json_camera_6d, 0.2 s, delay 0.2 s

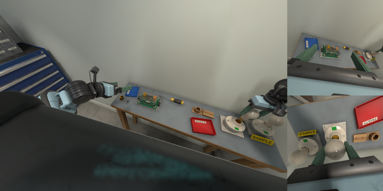R 601 106 540, 0 66 75, -95 -23 20, 58. L -118 -54 525, 61 -20 77, 79 23 -57, 110. Base. Camera 641, 0 -66 -75
{"right": {"position": [0.601, 0.106, 0.540], "rotation": [-0.305, 0.711, -0.634, -0.952, -0.230, 0.201], "gripper": 0.058}, "left": {"position": [-0.118, -0.054, 0.525], "rotation": [0.063, -0.951, -0.301, 0.791, 0.232, -0.567], "gripper": 0.110}, "base": [0.000, 0.000, 0.000]}

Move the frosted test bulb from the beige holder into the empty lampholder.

{"right": {"position": [0.601, 0.117, 0.555], "rotation": [-0.306, 0.711, -0.633, -0.952, -0.230, 0.201], "gripper": 0.054}, "left": {"position": [-0.118, -0.054, 0.525], "rotation": [0.063, -0.952, -0.301, 0.791, 0.231, -0.567], "gripper": 0.110}, "base": [0.000, 0.000, 0.000]}
